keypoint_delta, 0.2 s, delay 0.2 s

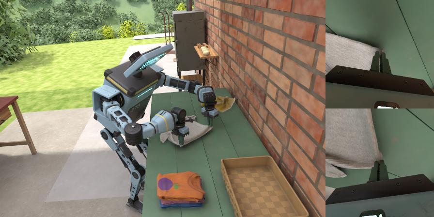R 41 885 1262, 3 100 -3, 65 -4 -76, 3. L 257 882 1449, 4 100 -2, 65 -5 -76, 5. Base. Camera 1717, -4 45 89, 100 9 0

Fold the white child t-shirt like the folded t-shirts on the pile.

R489435510526498473520493481 L486433512524492476518500481 B500500500
